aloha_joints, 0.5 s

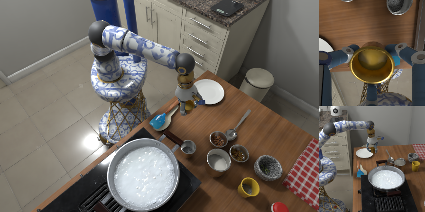R joints -16 39 56 80 148 -70 -25, 395 430 238, 4 13 -99, 14 -98 -13, 48, tips 0 -31 146, 28 17 146, -28 16 146. Torso joints 476. Camera 902 328 965, -58 -3 -82, -2 100 -2
[-0.288, 0.682, 0.971, 1.391, 2.579, -1.217, -0.442, 0.34, 0.000, -0.031, 0.146, 0.028, 0.017, 0.146, -0.028, 0.016, 0.146, 0.476]

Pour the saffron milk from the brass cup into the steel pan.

[-0.163, 0.764, 1.021, 1.153, 2.517, -1.412, -0.714, 0.23, 0.000, -0.019, 0.142, 0.012, 0.007, 0.139, -0.011, 0.006, 0.139, 0.477]
